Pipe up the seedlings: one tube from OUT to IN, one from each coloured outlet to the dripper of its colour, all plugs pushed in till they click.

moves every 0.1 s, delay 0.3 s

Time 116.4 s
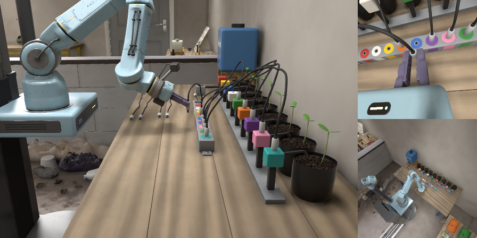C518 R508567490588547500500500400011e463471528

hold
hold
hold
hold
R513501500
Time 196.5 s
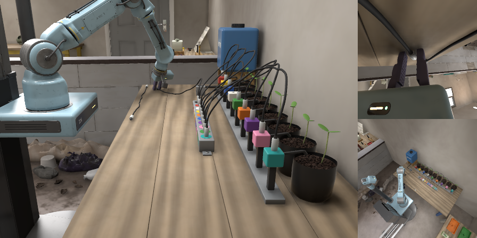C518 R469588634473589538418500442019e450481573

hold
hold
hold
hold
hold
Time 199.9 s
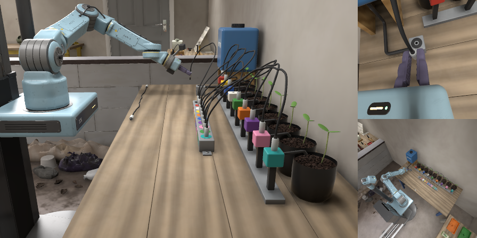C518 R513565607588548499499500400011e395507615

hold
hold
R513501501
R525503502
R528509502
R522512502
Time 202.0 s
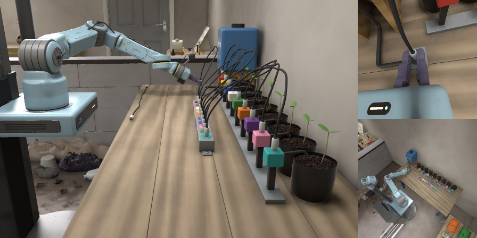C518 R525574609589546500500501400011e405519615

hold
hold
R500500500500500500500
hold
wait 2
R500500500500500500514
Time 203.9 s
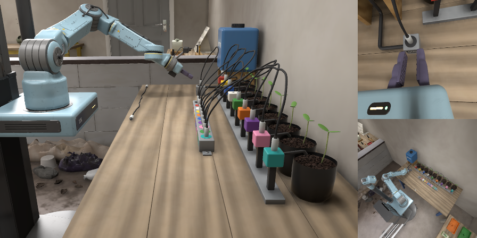C518 R511566601579560513517499401019e403492608

R473498458492480520500e525463463
R474499458490480519500e520475471
R474499459489480518500e517483477
R473498457488480517500e514488483
R473498457487481516500e510495490
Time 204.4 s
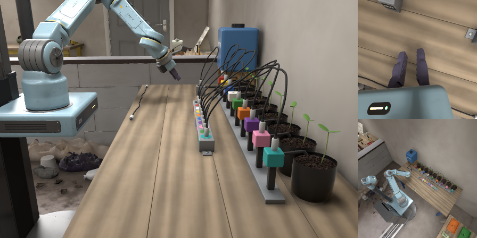C518 R496565579545585526551499414019e416470589

R473498457485481515500
R474499458484481514500
R474498457483480513500
R474498458483480511500
R474499459482480510500e497516516
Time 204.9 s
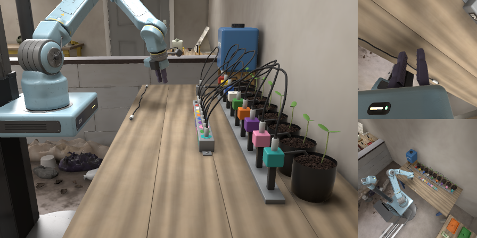C518 R482564556511598513579499438019e421467585

R474503459481481508500
R475509460480481507500
R476517460479480505500
R478522464480481504500
R482522470484485503500e504531519
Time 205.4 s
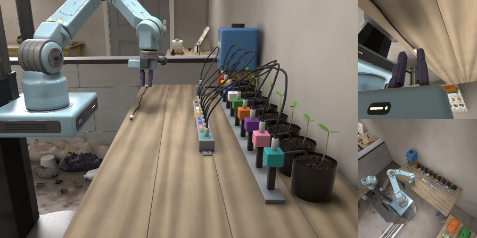C518 R470564536495599485595500467019e420472590

R486519477488489501500
R492511487493494500500
hold
hold
R501502501
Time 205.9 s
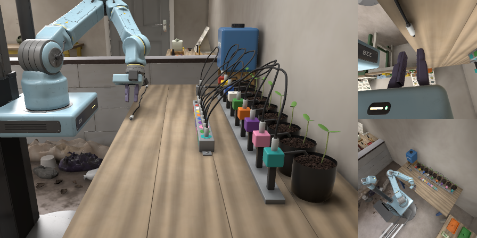C518 R459575518499589454600500498019e421487599

R502512502
R503522504500499500500
R503527503
R501526502500499500500
R501518501
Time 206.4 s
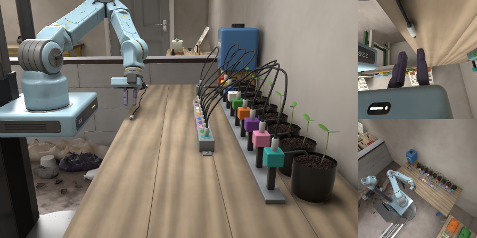C518 R459579519500588453600500499019e424490600

R500508500
hold
R500500500
hold
R500500500500500500481
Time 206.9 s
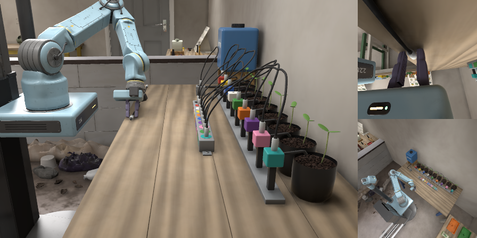C518 R460588519500588453600500500019e428493599

hold
hold
hold
hold
hold
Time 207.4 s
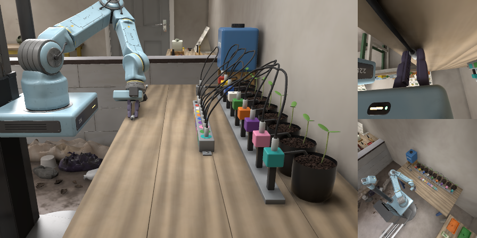C518 R460588519500588453600500500012e428493599

hold
hold
R500487500503501500500e497488496
R501475500508503500500e497472487
R503473500515507499500
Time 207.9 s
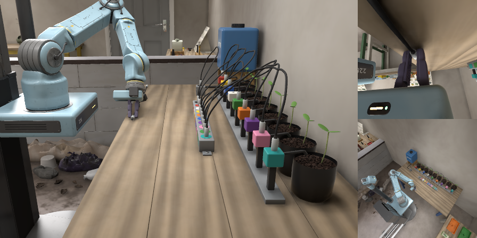C518 R460588519500588453600500500011e428493599

R506477500521511498500
R511481500524513497500
R517485501524513496500
R521488501524514495500e522471448
R522491500523515494500
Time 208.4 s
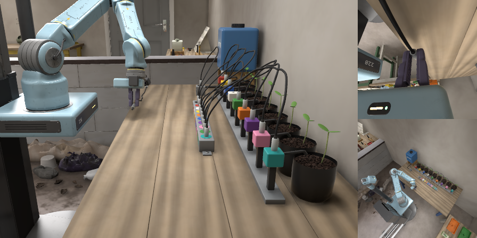C518 R462576519498598481599499485011e433472582

R523493501521516493500
R525494500521517491500
R525494500520517490500
R525493500519519489500
R524493500517520488500e509496471
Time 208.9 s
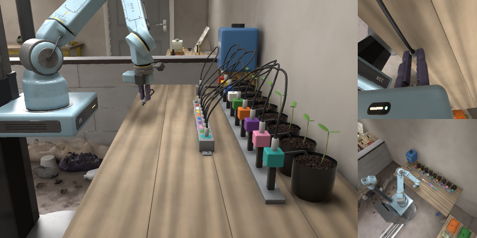C518 R473571520508598518592500461011e441461561

R523494500515520487500
R524495501513521487500
R524495500512521487500
R523495500510522486500
R523494500509523486500
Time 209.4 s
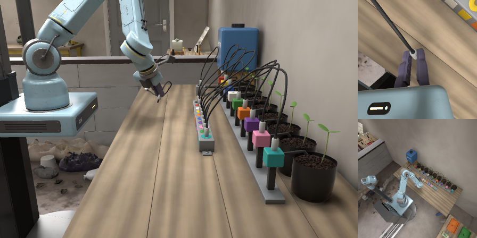C518 R487567520542582540569500428011e447457541

R523494500507523486500
R523496500505524486500
R522499500504524487500
R520502501503524488500
R515509501501522489500
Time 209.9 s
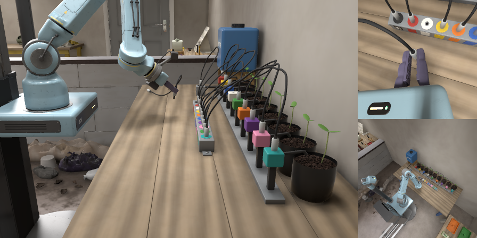C518 R500563520575561526533500406011e449459540

R509515502500517492500
R504512501499510496500
hold
hold
hold
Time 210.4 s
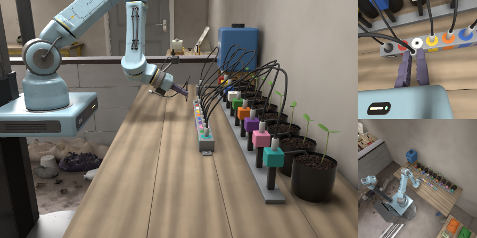C518 R508567520588547500500500400011e454468551

hold
hold
hold
hold
hold
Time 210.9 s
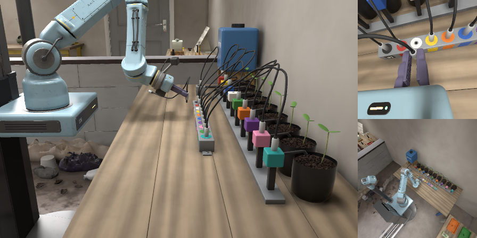C518 R507567520588547500500500400011e454469552

hold
hold
hold
hold
hold
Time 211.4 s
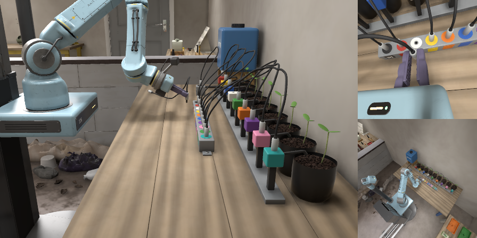C518 R507567520588547500500500400011e454469552

hold
hold
hold
R513501500
R526502500
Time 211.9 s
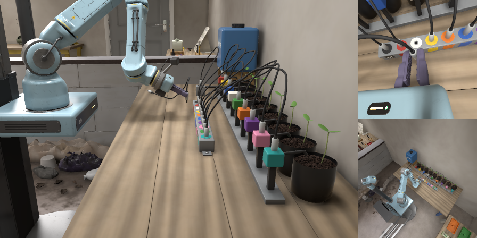C518 R507567520588547500500500400011e454469552

R528507500
R523510500
R513510500
R504507500
R500507500
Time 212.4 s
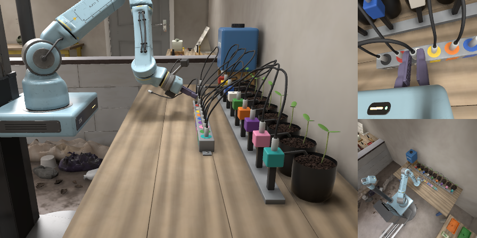C518 R518570520588547500500499400011e457473552

R500508500
R500509500
R499510498
R499510498
R499510499
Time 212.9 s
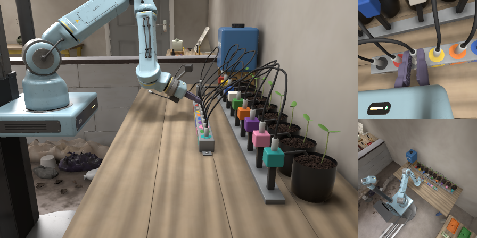C518 R519574521588547500500500400011e460477553

R500509499
hold
hold
R499503499
R499500499
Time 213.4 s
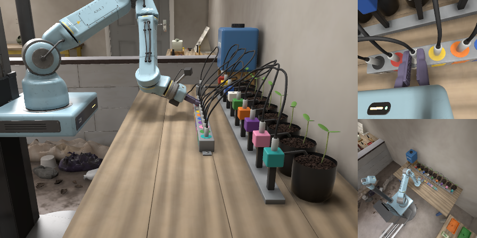C518 R519576521589546500500500400011e462479553

R499499499
hold
R499499499500500500500
hold
hold
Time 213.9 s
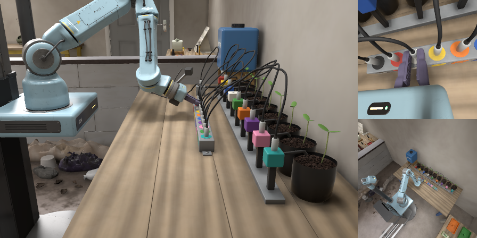C518 R519576521588547500500500400011e461479553

R499499499500500500515
R499499499500500500508
hold
hold
R499499500
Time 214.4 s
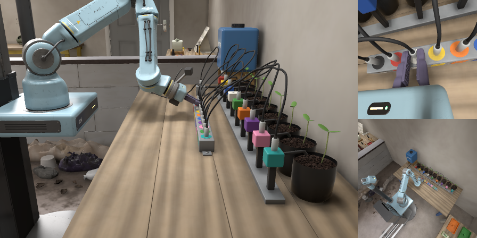C518 R519575520588547500500500400022e461478553

R489492499
R478485499500501502500
R473482507500504508500
R472484519500507514500
R474487528501508517500
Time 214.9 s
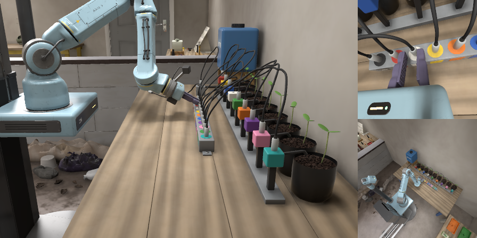C518 R514572520588548500499500400019e458474553

R478491532502509518500
R482495535502509518500
R482496539503509519500
R481496540504509519500
R481495542505509520500
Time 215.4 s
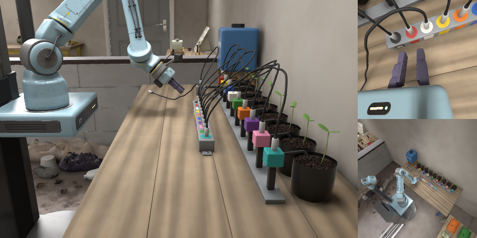C518 R501566534569571490485500401019e436457561

R480495544505510520500
R479495546506511521500
R477495550508511523500
R476494551510511523500
R476494552511512523500
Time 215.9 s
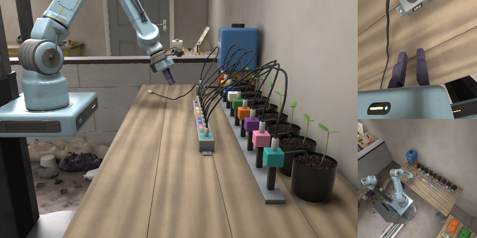C518 R491564555540591487470500405019e424452563

R475495553512512523500
R476497554513512523500
R476501553514512522500e517512504
R477512551515512521500
R478523547515512520500
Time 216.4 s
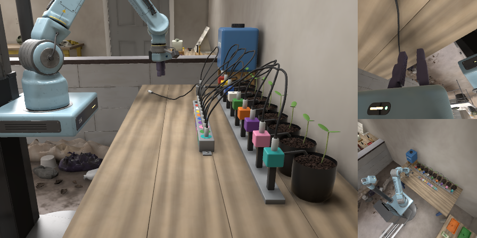C518 R476560585494600504449500414019e427452561

R484526537513510516500
R488524528510508512500
R494514514
R499506504502502502500
hold
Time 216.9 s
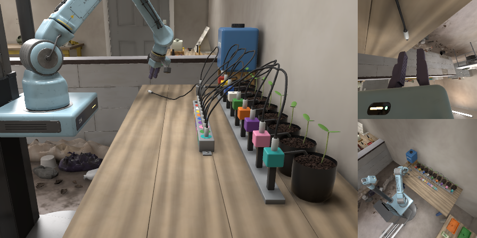C518 R466570608466589529434500425019e439462564

hold
hold
hold
R498507505500503500500
R496515511500507500500e500508511
R495525515500510500500
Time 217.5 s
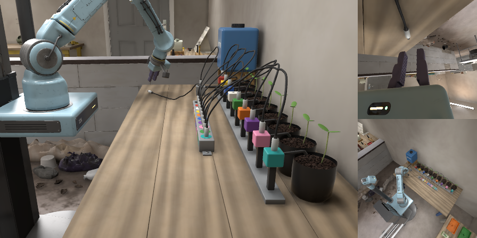C518 R466571609465588531433500426019e441464564

R495529515500512499500
R496528510500509499500
R498522504500504500500
R500514500
R501507500
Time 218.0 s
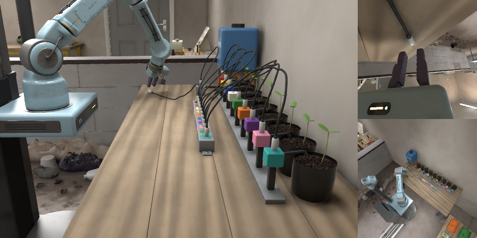C518 R463582615470588536422500437019e443470570

hold
R500500500
R500500500500500500481
hold
hold
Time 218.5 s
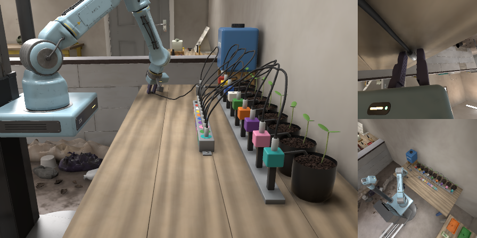C518 R463588616471588537421500438019e445473571

hold
hold
hold
hold
hold
